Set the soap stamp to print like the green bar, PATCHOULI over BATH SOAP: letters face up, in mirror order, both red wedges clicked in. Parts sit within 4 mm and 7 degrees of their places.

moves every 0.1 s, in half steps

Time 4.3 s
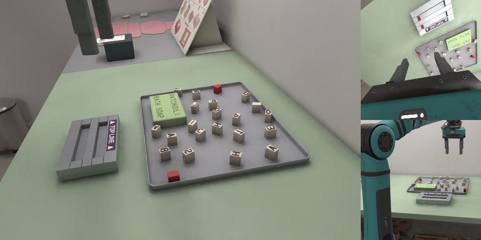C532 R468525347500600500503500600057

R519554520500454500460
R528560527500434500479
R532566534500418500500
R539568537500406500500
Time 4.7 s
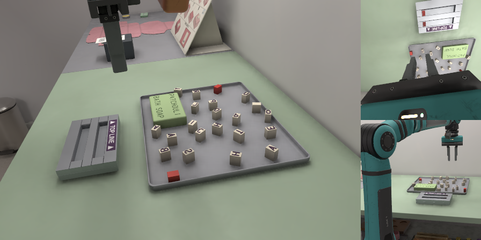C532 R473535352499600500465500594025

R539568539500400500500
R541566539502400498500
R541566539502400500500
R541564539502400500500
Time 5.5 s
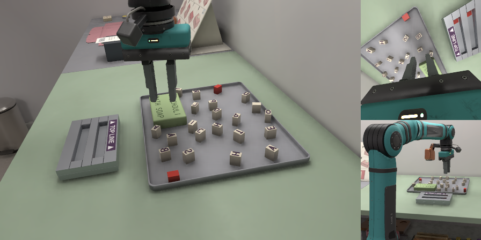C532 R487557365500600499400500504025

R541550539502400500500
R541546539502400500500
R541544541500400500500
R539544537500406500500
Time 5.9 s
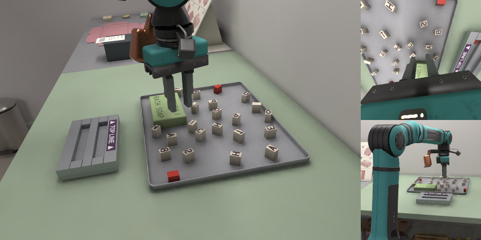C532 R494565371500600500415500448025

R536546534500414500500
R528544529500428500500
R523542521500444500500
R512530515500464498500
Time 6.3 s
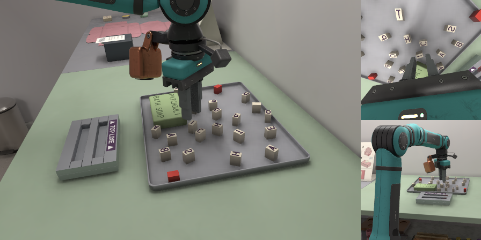C532 R499573376500600499443499418025

hold
hold
R498498500
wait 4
R498496498
hold
hold
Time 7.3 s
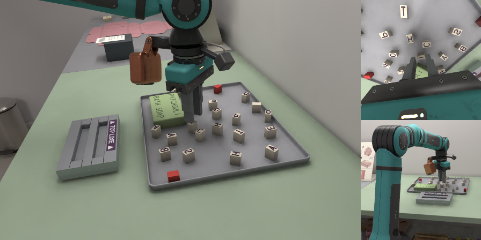C532 R500575377500600499447500415025

R496496500
hold
hold
hold
R500508500
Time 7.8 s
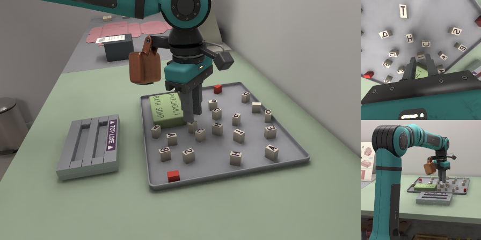C532 R499574377500600499447500415025

R502518498
R502530498
R502532498
R500524500
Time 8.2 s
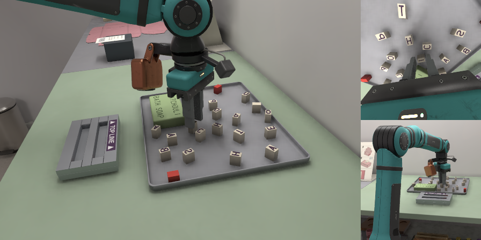C532 R500579376500600499447500415025

R498510500500500500475
hold
hold
R498498500
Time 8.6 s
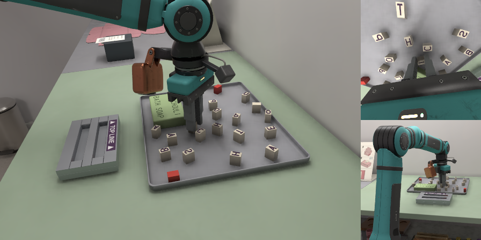C532 R500580376500600499447500415019

R498494500
R498476500
R496456500
R486438502500506500500
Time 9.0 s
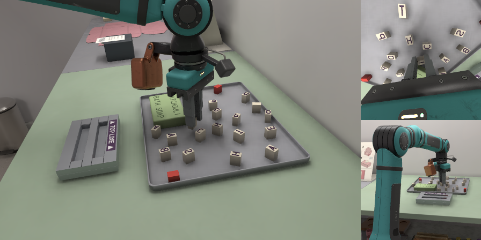C532 R500576377500600500447500415019

R470434502500514500500
R442442505500526500500
R412456507500538500500
R382474511500552500500
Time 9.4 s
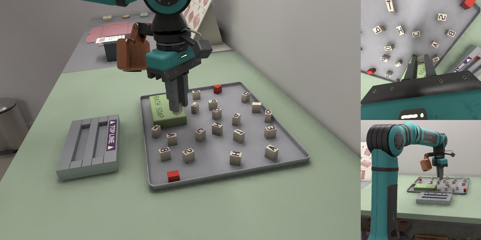C532 R490568377500600499434500425019

R360486511502562500500
R350496513502568500500
R346498513502568500500
R358502512500564502500
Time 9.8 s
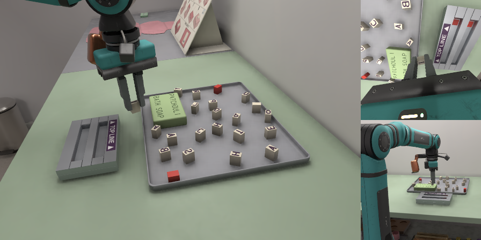C532 R465567379501600500410501456019

R372508512500558502500
R400514508500546502500
R424516507500534500500
R456510503500520500500
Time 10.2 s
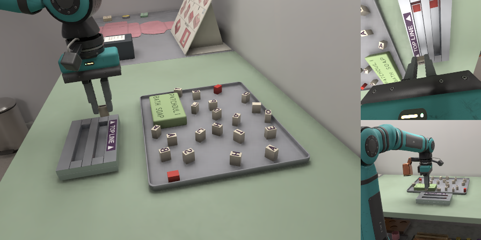C532 R449569381500600500402500481019

hold
R494500501
hold
hold
hold
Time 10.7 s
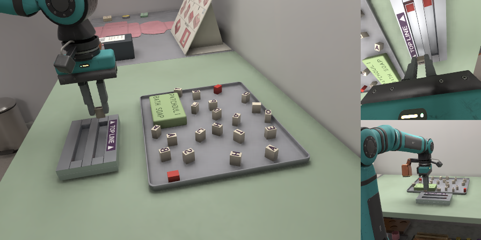C532 R448570381500600500401500483019

R496512500
R494524501
R494532501
R496530500
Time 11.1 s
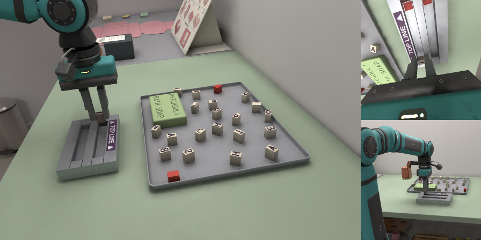C532 R447574381500600500401500483019

R498524502
R498520502
R496514502
R498506502500498500510
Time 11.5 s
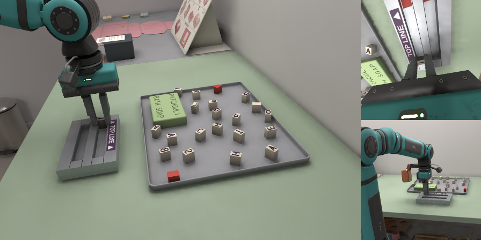C532 R447577381500600500401500483019

R498500500500498500507
R498498500
hold
R498494500
R498480500
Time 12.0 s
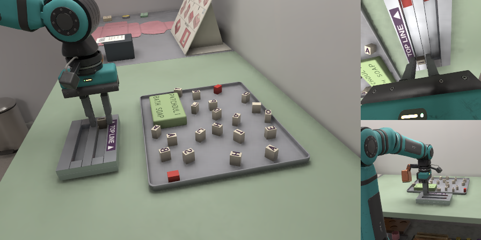C532 R447577381500600500402500482026

R500466500
R511458505500494500500
R527460509500486500500
R559470517500470500500
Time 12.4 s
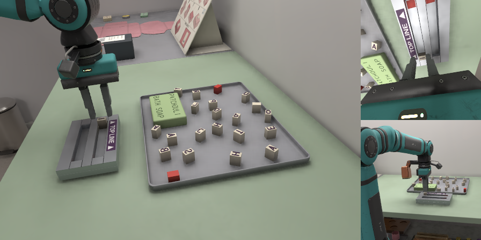C532 R449572382500600500402500479026

R588478525500456500500
R619488536500440500500
R642494541500428500500
R655498545500422500500
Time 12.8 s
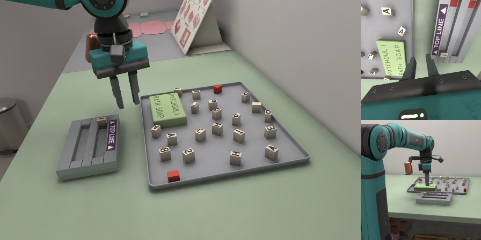C532 R467569387500600500413500451026

R657502545500420500500
R647508544500426500500
R630516538502434500500
R602524530502448498500
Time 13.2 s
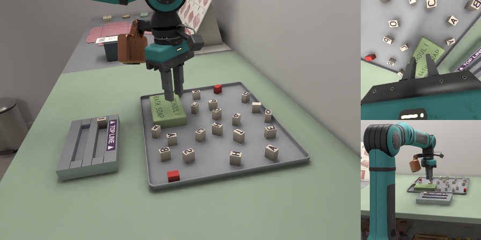C532 R492570395499600500443499418026

R575528521502462498500
R542522513500478498500
hold
hold
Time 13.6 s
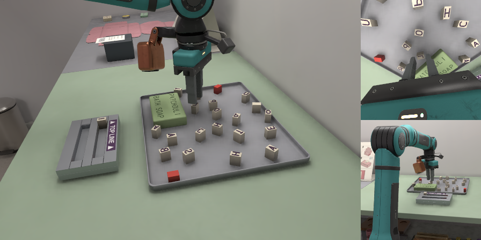C532 R502575398499600500458500409026

hold
R500506500
R502516500
R500528500
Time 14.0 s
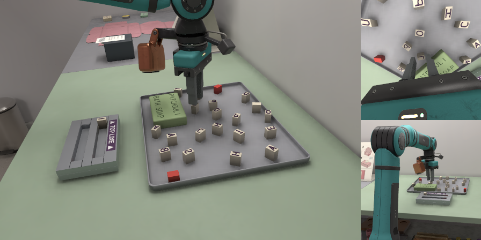C532 R502576398500600500458500409026

R500532498
R498522498
R498510498500500500474
hold
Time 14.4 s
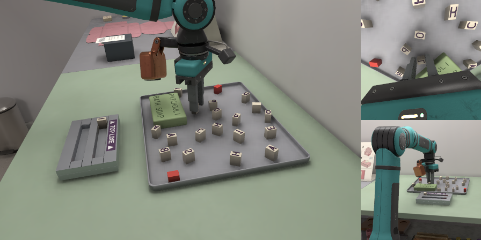C532 R502580398500600500458500409019

R498498500
hold
R498494500
R498476500
R496456499
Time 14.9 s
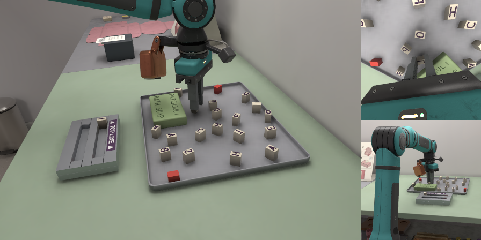C532 R502579398500600500458500409019

R485438494500506500500
R468434488500516500500
R439442477500530500500
R409454467500544500500
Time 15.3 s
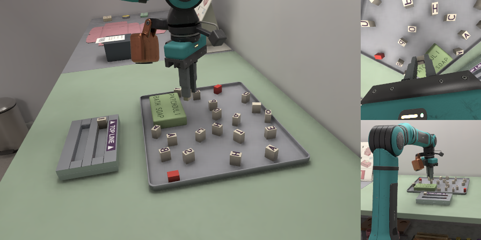C532 R496569396500600500448500414019

R377472455500560500500
R356486447500572500500
R344496443500578500500
R342500443500580500500
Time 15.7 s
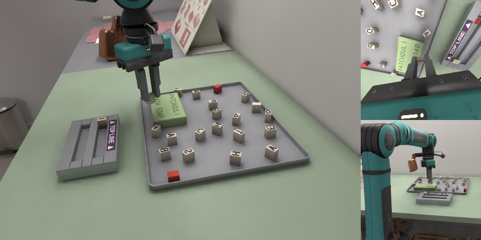C532 R473567387500600500418500442019

R352502446500574500500
R367506452500566500500
R395512463500552502500
R422516473500538502500
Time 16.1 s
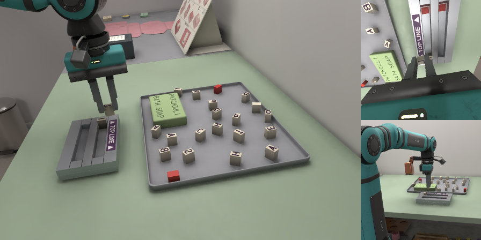C532 R452568379500600500403500476019

R454512484500522502500
hold
hold
hold
hold
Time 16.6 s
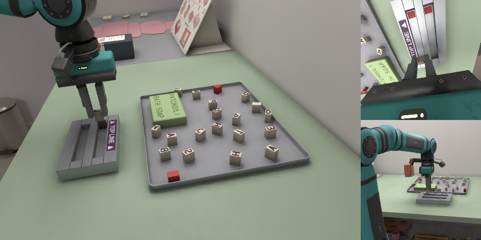C532 R448570377500600500401500483019

R498514502
R498528502
R498536502500502498500
R498532502
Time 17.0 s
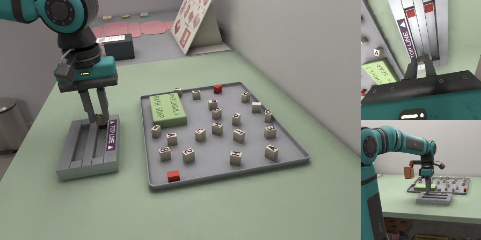C532 R448573378500600500401500483019

R497524504
R497518504
R498512502
R498504500500500500510
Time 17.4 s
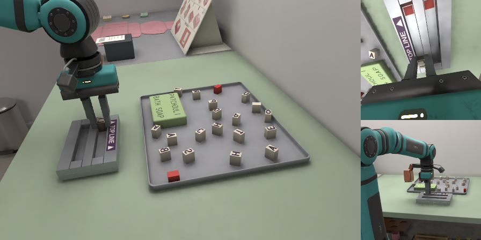C532 R448577378500600500401500484019

R500500500500500500507
hold
hold
R498494500
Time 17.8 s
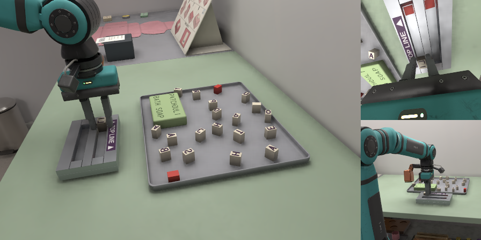C532 R448578378500600500401500484026

R498480500
R500466500
R509458505500496500500
R525460509500494500500
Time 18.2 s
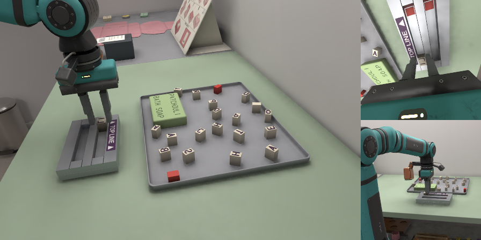C532 R448573378500600500401500483026

R553470518500488500500
R580478524500484500500
R609488535500478500500
R630494542500474500500
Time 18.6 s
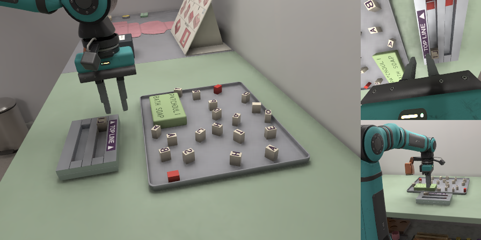C532 R460569382500600500403500475026

R643498547500470500500
R647498546500470500500
R647498546500470498500
R645498546500470498500
